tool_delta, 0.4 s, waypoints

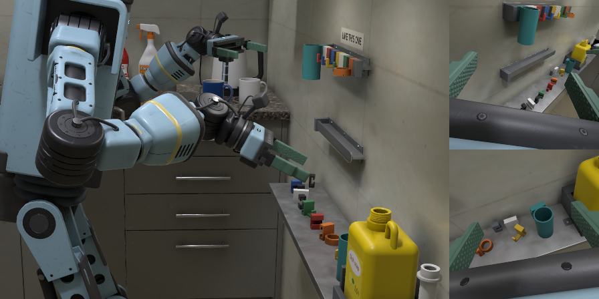R 156 353 1223, 89 44 -8, -8 -1 -100, 110. L 75 203 1887, 70 7 -72, -72 9 -69, 110. Base. Camera 572, 0 25 97, 100 -2 0

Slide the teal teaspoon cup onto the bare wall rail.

R499501500501501501500 L500501501500500500500 B514530587
